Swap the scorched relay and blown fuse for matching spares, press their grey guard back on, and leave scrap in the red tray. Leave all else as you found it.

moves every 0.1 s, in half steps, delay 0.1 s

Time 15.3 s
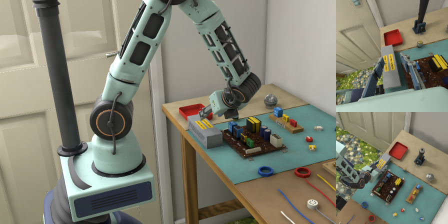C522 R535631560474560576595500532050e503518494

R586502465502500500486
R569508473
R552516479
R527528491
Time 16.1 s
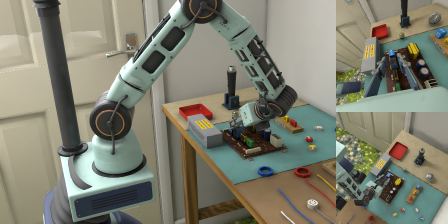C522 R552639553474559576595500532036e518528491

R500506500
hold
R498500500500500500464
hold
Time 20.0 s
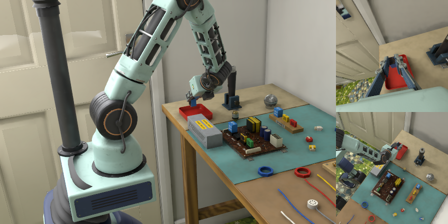C522 R518634612474558577595500532020e508524514

R503530508
R503524506
R502518504
R500516502500500500514
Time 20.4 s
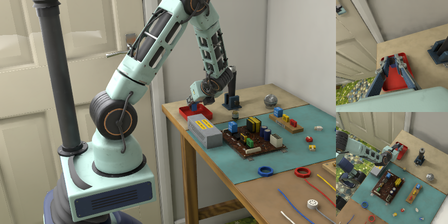C522 R519640613474558577595500532020e512528517

R500508500
R500502500
hold
hold
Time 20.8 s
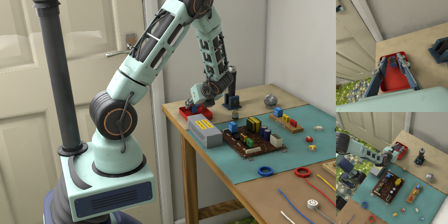C522 R519642614474558577595500532034e513529517

hold
R500474500
R504448500
R517438494
R539446489
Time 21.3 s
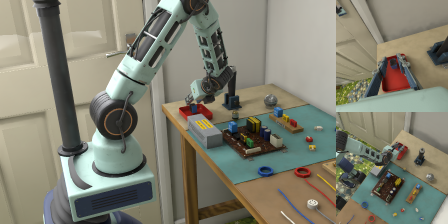C522 R519635613474558577595500532034e508524514

R568466481
R588490475502500500503
R599500472
R603500467
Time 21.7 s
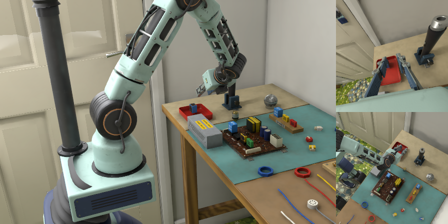C522 R538629608474558577595499532037e511526512

R601500469
R605502469
R601502469
R603500469502502500503
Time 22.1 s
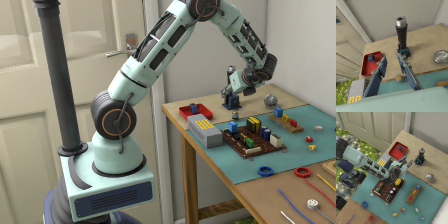C522 R557629601473558577595500533037e520534511

R603500469
R603500469
R597500472500500500500
R593502472
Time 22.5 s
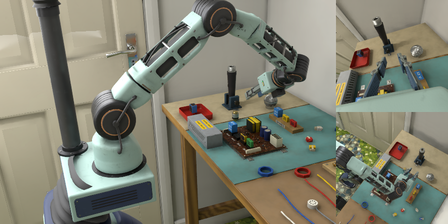C522 R580629594474558577595500532040e531545510

R572508479
R553516485502502500500
R528524495
R514528496
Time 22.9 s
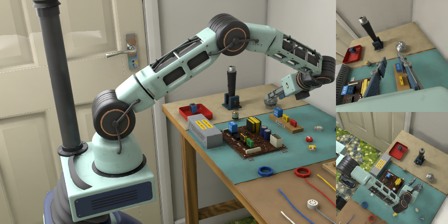C522 R594631589473557577595501533040e537556510

R506518499
R502506500
hold
hold
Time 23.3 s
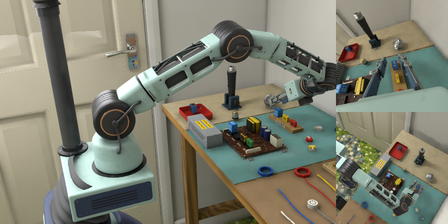C522 R595635589474557578595500532040e538558510

R502514502500500500495
R504528501
R504532501
R502526500
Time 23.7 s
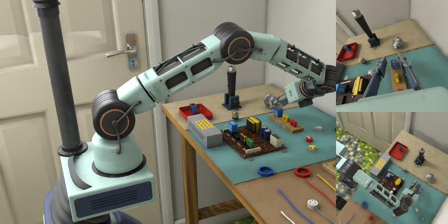C522 R596638589474557578595500532035e539561510

R500514500
hold
hold
R500500500500500500465
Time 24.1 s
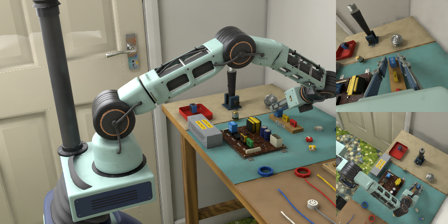C522 R596641589474557578595500532035e540562510

hold
hold
hold
hold
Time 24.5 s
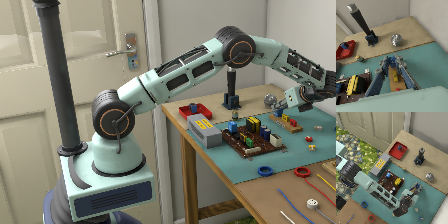C522 R596641589474557578595500532020e540562510

hold
hold
hold
R500484500
R500466500
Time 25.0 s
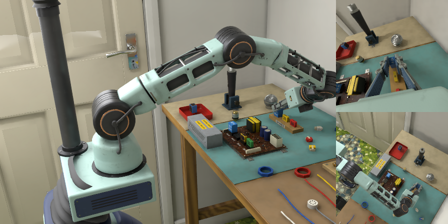C522 R596640589474557578595500532020e540561510

R498444498
R494432497
R477436481
R459454463
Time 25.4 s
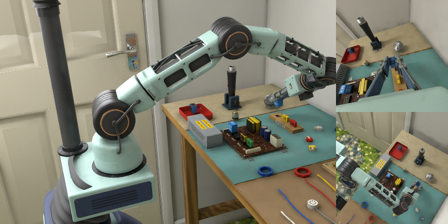C522 R593627588474557578595500532020e535552508

R439474447
R426492439
R419498433
R419500431
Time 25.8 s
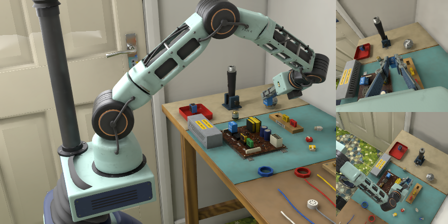C522 R578624575475557578595499531020e525536500

R419500431
R419500433
R423500435
R428504440
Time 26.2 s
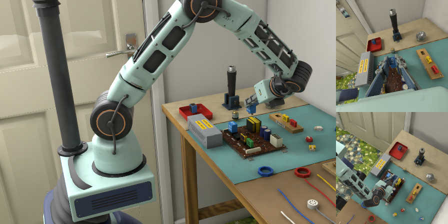C522 R559624559475557578595499531020e514526493

R446516454
R462530468
R482544484
R495550495
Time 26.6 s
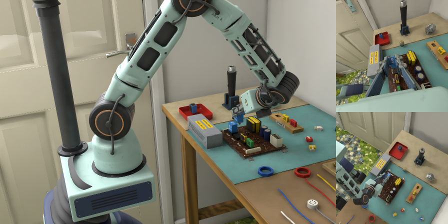C522 R552630553474557578595500532020e513524490

R500544500
R500530500
R500516500
hold
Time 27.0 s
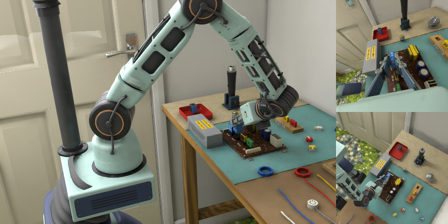C522 R552637553473557578595500532020e517528490

hold
hold
R500506500
R502512500
R502514500
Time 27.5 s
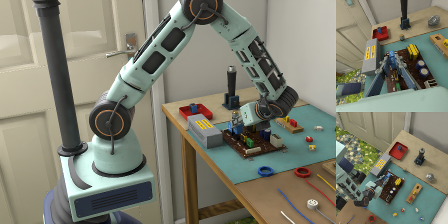C522 R552638553473557578595500532020e518529490

R500516500
R500518500
R500522500
R500522500
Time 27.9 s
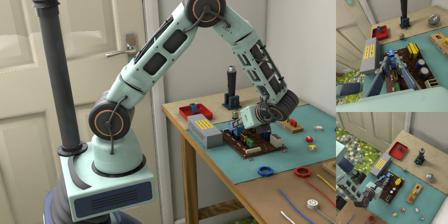C522 R552640553473556578595500532020e520530490

R500518500
R500518500
R500516500
R500512500
R500504500
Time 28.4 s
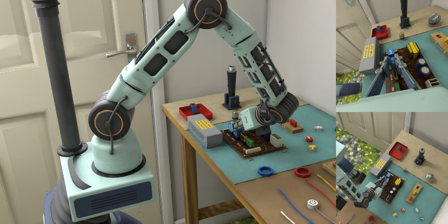C522 R552640553473556579595500532020e520530490

R500502500
R500498500
hold
hold
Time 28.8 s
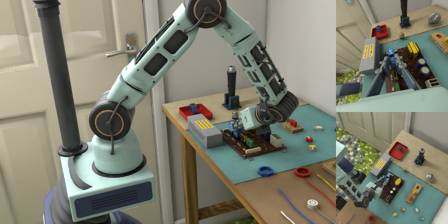C522 R552640553474557578595500532020e519530490

R500500500500500500515
hold
hold
hold
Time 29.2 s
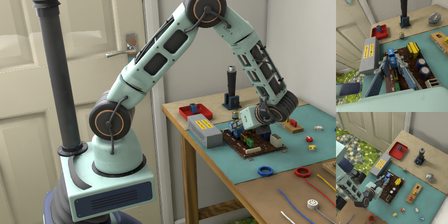C522 R552640553474557578595500532035e519530490

hold
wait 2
R500478500
R501456496498500500494
R506452481
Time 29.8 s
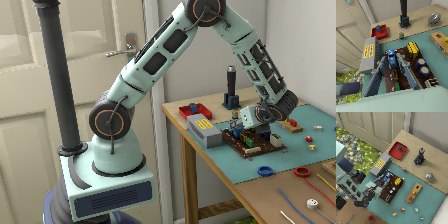C522 R552637553474557578595500532035e516527490

R512466464498500498490
R515496458498500498500
R513524460496500499500
R509542477
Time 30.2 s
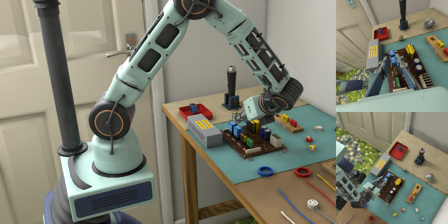C522 R555633545475560576595500532024e515526488

R501544492
R500538500
R500528500
R500516500
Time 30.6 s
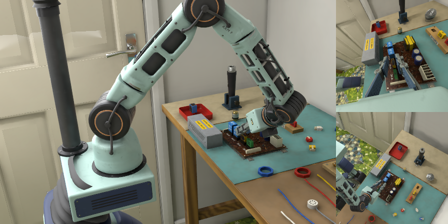C522 R555641544474560576595500532024e520530487

hold
hold
R500500500500500500476
hold
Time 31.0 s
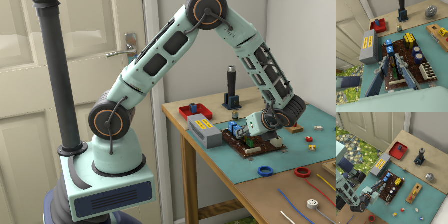C522 R555642544474560576595500532024e520531487

hold
hold
hold
hold
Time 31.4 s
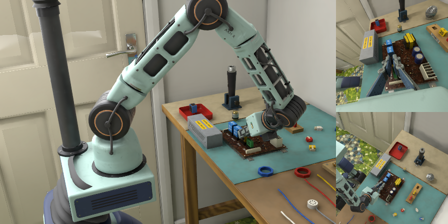C522 R555642544474560576595500532008e520531487

hold
hold
R500490500
R500478500
R500464500
